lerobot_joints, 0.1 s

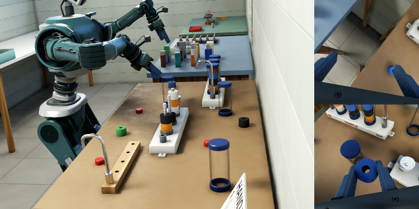R joints 92 48 -94 139 -129 59 60, 396 -45 182, 52 49 -70, 68 -73 0, 37. L joints 140 106 -113 121 -104 100 39, 345 503 234, 37 18 -91, 44 -90 0, 110. Torso joints 420. Base. Camera 753 -1750 588, -20 93 -30, 98 18 -8
{"right_j1.pos": 92.0, "right_j2.pos": 47.9, "right_j3.pos": -94.0, "right_j4.pos": 139.0, "right_j5.pos": -129.2, "right_j6.pos": 59.5, "right_j7.pos": 59.7, "right_grip.pos": 33, "left_j1.pos": 140.0, "left_j2.pos": 106.0, "left_j3.pos": -112.6, "left_j4.pos": 121.4, "left_j5.pos": -104.3, "left_j6.pos": 100.3, "left_j7.pos": 38.9, "left_grip.pos": 100, "t1.pos": 419.9, "forward.pos": 0.0, "left.pos": 0.0, "turn_left.pos": 0.0}

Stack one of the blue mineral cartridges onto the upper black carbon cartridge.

{"right_j1.pos": 92.8, "right_j2.pos": 58.9, "right_j3.pos": -94.2, "right_j4.pos": 140.9, "right_j5.pos": -126.7, "right_j6.pos": 57.7, "right_j7.pos": 56.0, "right_grip.pos": 28, "left_j1.pos": 139.0, "left_j2.pos": 105.7, "left_j3.pos": -111.5, "left_j4.pos": 121.4, "left_j5.pos": -103.9, "left_j6.pos": 100.3, "left_j7.pos": 39.1, "left_grip.pos": 100, "t1.pos": 418.1, "forward.pos": 0.0, "left.pos": 0.0, "turn_left.pos": 0.0}
